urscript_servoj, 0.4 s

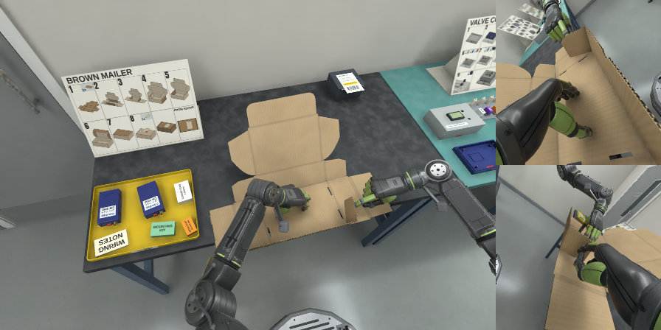R joints 29 37 -22 76 98 -80 -77, 479 -207 26, 3 35 -94, 12 93 35, 0, tips 33 78 95, 29 109 121, 6 40 64, -10 38 59, -22 37 55. L joints 49 22 -53 77 75 -68 -45, 512 42 17, 1 0 -100, -15 99 0, 77, tips 15 -3 125, 21 -92 126, 4 -96 125, -13 -97 122, -28 -97 106. Torso joints 462. Base. Camera 198 252 848, 53 -11 -84, -22 -97 -1
servoj([0.5102, 0.6416, -0.3854, 1.3282, 1.7081, -1.3919, -1.3446]) # right
rq_move(255) # right
set_thumb([0.033, 0.078, 0.095]) # right
set_index([0.029, 0.109, 0.121]) # right
set_middle([0.006, 0.040, 0.064]) # right
set_ring([-0.010, 0.038, 0.059]) # right
set_little([-0.022, 0.037, 0.055]) # right
servoj([0.8597, 0.3897, -0.9336, 1.3423, 1.3012, -1.1943, -0.7864]) # left
rq_move(51) # left
set_thumb([0.015, -0.003, 0.125]) # left
set_index([0.021, -0.092, 0.126]) # left
set_middle([0.004, -0.096, 0.125]) # left
set_ring([-0.013, -0.097, 0.122]) # left
set_little([-0.028, -0.097, 0.106]) # left
set_torso([0.462])
set_base([0.000, 0.000, 0.0000])

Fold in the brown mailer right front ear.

servoj([0.6857, 0.4882, -0.5072, 1.1210, 1.6680, -1.5254, -1.4764]) # right
set_index([0.028, 0.111, 0.121]) # right
set_little([-0.022, 0.038, 0.054]) # right
servoj([0.8494, 0.3874, -0.9412, 1.3273, 1.2966, -1.1903, -0.7964]) # left
rq_move(48) # left
set_thumb([0.015, -0.001, 0.125]) # left
set_index([0.021, -0.094, 0.126]) # left
set_middle([0.004, -0.095, 0.125]) # left
set_ring([-0.013, -0.098, 0.122]) # left
set_little([-0.028, -0.098, 0.106]) # left
set_base([0.000, 0.000, -0.0001])
